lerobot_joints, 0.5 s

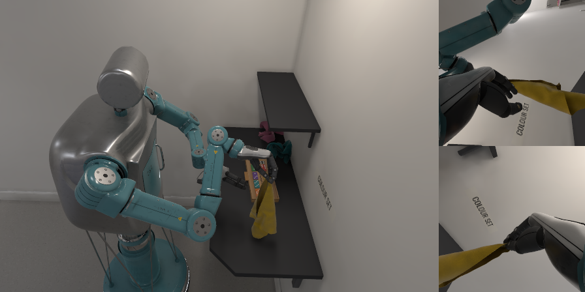R joints 63 4 -52 110 -20 -114 27, 553 -88 327, 42 -45 -79, 89 5 45, 0, tips 14 47 124, 22 51 126, 3 50 127. L joints 43 36 -75 122 -50 -37 51, 477 -7 206, 89 -25 -39, -9 73 -67, 22, tips 15 -29 124, 21 -66 126, 4 -66 125. Torso joints 308. Base. Camera 384 -734 961, 0 79 -61, 100 2 3
{"right_j1.pos": 62.8, "right_j2.pos": 3.7, "right_j3.pos": -51.8, "right_j4.pos": 109.8, "right_j5.pos": -20.4, "right_j6.pos": -113.6, "right_j7.pos": 27.3, "right_grip.pos": 0, "right_thumb_x.pos": 13.7, "right_thumb_y.pos": 46.7, "right_thumb_z.pos": 123.5, "right_index_x.pos": 22.4, "right_index_y.pos": 50.7, "right_index_z.pos": 125.8, "right_middle_x.pos": 3.1, "right_middle_y.pos": 50.4, "right_middle_z.pos": 126.6, "left_j1.pos": 42.8, "left_j2.pos": 36.2, "left_j3.pos": -75.2, "left_j4.pos": 121.6, "left_j5.pos": -50.1, "left_j6.pos": -37.3, "left_j7.pos": 50.9, "left_grip.pos": 23, "left_thumb_x.pos": 15.4, "left_thumb_y.pos": -28.7, "left_thumb_z.pos": 124.0, "left_index_x.pos": 21.4, "left_index_y.pos": -65.5, "left_index_z.pos": 125.5, "left_middle_x.pos": 4.1, "left_middle_y.pos": -65.8, "left_middle_z.pos": 125.3, "t1.pos": 308.2, "forward.pos": 0.0, "left.pos": 0.0, "turn_left.pos": 0.0}

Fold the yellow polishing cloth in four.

{"right_j1.pos": 62.9, "right_j2.pos": 3.6, "right_j3.pos": -51.8, "right_j4.pos": 109.8, "right_j5.pos": -20.5, "right_j6.pos": -113.7, "right_j7.pos": 27.3, "right_grip.pos": 0, "right_thumb_x.pos": 21.1, "right_thumb_y.pos": 83.9, "right_thumb_z.pos": 100.5, "right_index_x.pos": 17.0, "right_index_y.pos": 20.2, "right_index_z.pos": 108.3, "right_middle_x.pos": 5.7, "right_middle_y.pos": 33.5, "right_middle_z.pos": 116.4, "left_j1.pos": 53.2, "left_j2.pos": 31.5, "left_j3.pos": -84.5, "left_j4.pos": 118.9, "left_j5.pos": -43.6, "left_j6.pos": -39.3, "left_j7.pos": 32.3, "left_grip.pos": 25, "left_thumb_x.pos": 15.6, "left_thumb_y.pos": -27.7, "left_thumb_z.pos": 124.1, "left_index_x.pos": 21.4, "left_index_y.pos": -66.0, "left_index_z.pos": 125.6, "left_middle_x.pos": 4.1, "left_middle_y.pos": -66.0, "left_middle_z.pos": 125.4, "t1.pos": 307.9, "forward.pos": 0.0, "left.pos": -0.2, "turn_left.pos": 0.0}
